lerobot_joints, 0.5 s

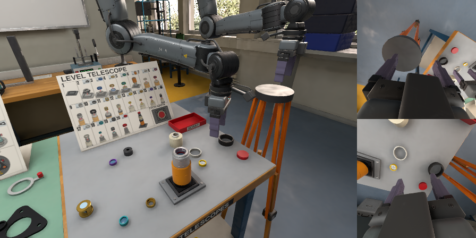R joints 0 -6 -25 81 42 -82 148, 389 -97 948, 0 0 -100, -27 96 0, 72. L joints 10 -1 -8 92 0 -102 8, 487 184 1078, 0 0 -100, 0 -100 0, 94. Torso joints 724. Base. Camera 653 -564 1272, -61 63 -48, 74 68 -4
{"right_j1.pos": -0.1, "right_j2.pos": -5.9, "right_j3.pos": -25.1, "right_j4.pos": 81.1, "right_j5.pos": 41.9, "right_j6.pos": -81.8, "right_j7.pos": 147.8, "right_grip.pos": 76, "left_j1.pos": 10.4, "left_j2.pos": -1.5, "left_j3.pos": -7.7, "left_j4.pos": 92.0, "left_j5.pos": -0.4, "left_j6.pos": -102.5, "left_j7.pos": 8.2, "left_grip.pos": 100, "t1.pos": 723.8, "forward.pos": 0.0, "left.pos": 0.0, "turn_left.pos": 0.0}

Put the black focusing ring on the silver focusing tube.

{"right_j1.pos": 4.0, "right_j2.pos": -9.4, "right_j3.pos": -29.0, "right_j4.pos": 65.9, "right_j5.pos": 21.9, "right_j6.pos": -73.0, "right_j7.pos": 151.0, "right_grip.pos": 76, "left_j1.pos": 10.3, "left_j2.pos": -1.5, "left_j3.pos": -7.6, "left_j4.pos": 92.0, "left_j5.pos": -0.4, "left_j6.pos": -102.4, "left_j7.pos": 8.2, "left_grip.pos": 100, "t1.pos": 724.1, "forward.pos": 0.0, "left.pos": -0.1, "turn_left.pos": 0.0}
